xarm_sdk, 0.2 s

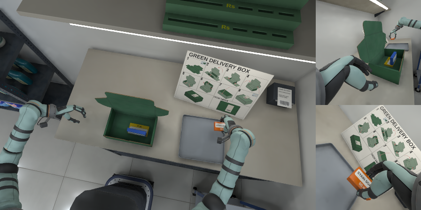R 589 -484 958, 0 -1 -100, 99 14 0, 40, tips 13 11 105, 18 64 105, 3 64 105. L 485 222 989, -25 -56 -79, -81 57 -15, 27, tips 12 -19 105, 18 -59 105, 3 -59 105. Base. Camera 314 -193 1861, 34 6 -94, 19 -98 1
right.set_servo_cartesian([588.5, -483.5, 958.1, 179.9, 0.4, 97.8])
right.set_gripper_position(427)
right.move_thumb(13.1, 11.0, 104.7)
right.move_index(17.9, 64.3, 105.3)
right.move_middle(3.1, 63.9, 105.2)
left.set_servo_cartesian([484.8, 222.3, 989.0, -169.3, -36.7, -131.6])
left.set_gripper_position(283)
left.move_thumb(12.5, -19.5, 104.8)
left.move_index(17.5, -59.0, 105.4)
left.move_middle(3.5, -58.8, 105.5)
base.move(0.0, 0.0, 0.0)

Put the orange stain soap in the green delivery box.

right.set_servo_cartesian([586.9, -483.2, 960.4, 180.1, 0.2, 97.8])
right.set_gripper_position(268)
right.move_thumb(13.9, 23.3, 103.5)
right.move_index(17.7, 57.1, 104.3)
right.move_middle(3.4, 59.0, 104.4)
left.set_servo_cartesian([485.0, 222.2, 988.9, -169.3, -36.8, -131.5])
left.move_thumb(12.5, -19.0, 104.6)
left.move_index(17.5, -59.6, 105.5)
left.move_middle(3.5, -59.3, 105.7)
base.move(0.1, -0.1, 0.0)
